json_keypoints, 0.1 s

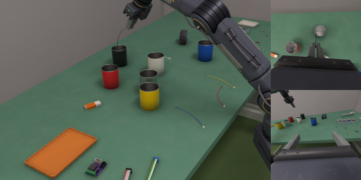R 381 -79 153, 53 83 -15, 84 -55 -7, 110. L 502 655 220, 39 37 -84, 68 -73 0, 5. Camera -821 680 679, 86 -2 -50, -5 -100 -5
{"right": {"points": [317.0, -178.7, 170.9, 326.7, -43.2, 157.3, 435.2, -114.2, 148.8]}, "left": {"points": [454.4, 610.2, 321.4, 510.3, 645.4, 220.4, 493.2, 663.7, 220.5]}}

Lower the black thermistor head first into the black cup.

{"right": {"points": [317.2, -178.9, 170.7, 326.8, -43.4, 157.2, 435.4, -114.4, 148.7]}, "left": {"points": [456.8, 612.2, 320.9, 511.1, 649.8, 220.2, 497.4, 664.4, 220.2]}}
